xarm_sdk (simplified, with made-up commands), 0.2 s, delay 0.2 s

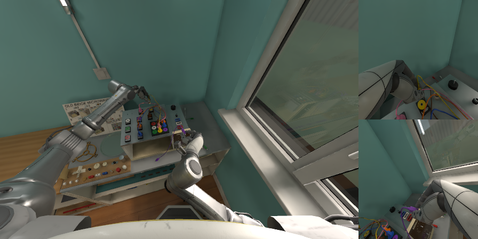R 474 -29 1141, 75 43 -50, 50 -87 0, 1, tips 16 38 135, 17 62 135, 7 48 69, -11 46 61. L 786 215 1097, 2 -48 -88, -100 0 -2, 0, tips 17 -40 135, 17 -61 137, 7 -49 68, -11 -46 60. Base. Head 0 49. Camera 133 2 1636, 66 0 -75, 0 -100 0
right.set_servo_cartesian([474.4, -28.7, 1140.5, -179.7, -60.1, 29.6])
right.set_gripper_position(6)
right.move_thumb(16.4, 38.0, 134.8)
right.move_index(17.2, 61.6, 135.1)
right.move_middle(7.3, 48.3, 68.6)
right.move_ring(-10.6, 45.9, 61.1)
left.set_servo_cartesian([786.4, 215.1, 1097.0, -178.6, -28.4, -90.6])
left.set_gripper_position(0)
left.move_thumb(16.7, -39.8, 134.8)
left.move_index(17.1, -61.2, 136.6)
left.move_middle(7.2, -48.5, 67.8)
left.move_ring(-10.7, -46.2, 60.1)
base.move(0.0, 0.0, 0.0)
head.move(0.0, 48.7)

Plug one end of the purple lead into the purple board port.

right.set_servo_cartesian([474.6, -28.5, 1140.5, -179.7, -60.2, 29.6])
right.set_gripper_position(0)
right.move_thumb(15.4, 47.0, 131.9)
right.move_index(18.3, 53.7, 133.1)
right.move_middle(7.2, 48.1, 68.0)
right.move_ring(-10.6, 46.2, 60.5)
left.set_servo_cartesian([782.9, 215.7, 1051.8, -178.6, -28.4, -90.5])
left.move_thumb(20.5, -73.5, 119.2)
left.move_index(24.2, -26.5, 119.4)
left.move_middle(7.1, -48.5, 68.4)
left.move_ring(-10.6, -46.0, 60.3)
head.move(-0.1, 48.7)
